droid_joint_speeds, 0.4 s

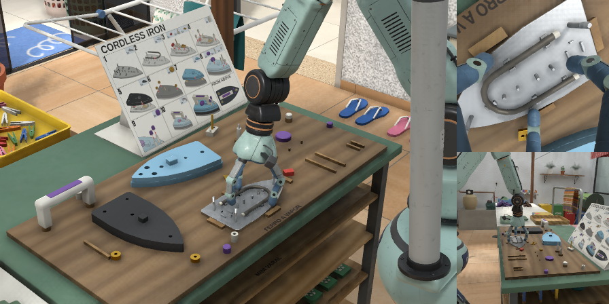R joints -13 23 127 31 22 -45, 355 146 43, 1 23 -97, 88 47 12, 92, tips 0 -57 147, 44 25 146, -47 29 146. Torso joints 281. Base. Camera -464 1162 912, 56 -66 -50, -76 -65 0

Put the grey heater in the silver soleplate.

[0.01, -0.04, -0.01, -0.08, 0.05, -0.02, 0.30, 0.000, 0.012, 0.000, 0.000, 0.000, 0.000, -0.005, 0.000, 0.000, 0.000, 0.000, 0.000, 0.000]
